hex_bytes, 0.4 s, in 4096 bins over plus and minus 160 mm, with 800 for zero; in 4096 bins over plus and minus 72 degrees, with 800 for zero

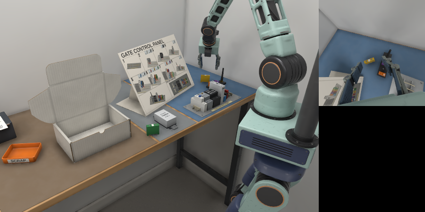R 268 500 1347, 15 85 51, 96 -1 -28, 71. Base. Camera 617, 0 49 87, 100 0 0

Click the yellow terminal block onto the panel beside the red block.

82E72A9B884E81B7827CF800800800
